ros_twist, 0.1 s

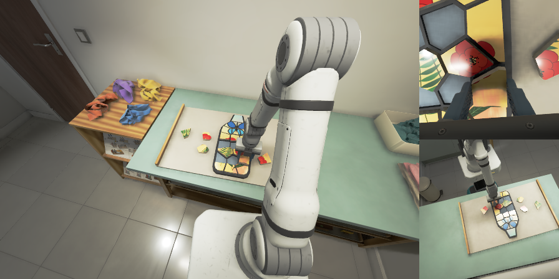R 444 23 49, 1 0 -100, -13 -99 0, 47. Base. Camera -1 157 739, 62 5 -79, 9 -100 0

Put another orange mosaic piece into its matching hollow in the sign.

twist: {linear: {x: 0.000, y: 0.000, z: -0.030}, angular: {x: 0.00, y: 0.00, z: 0.00}}
gripper: {position: 0.030}
cmd_vel: {linear: {x: 0.000, y: 0.000}, angular: {z: 0.00}}
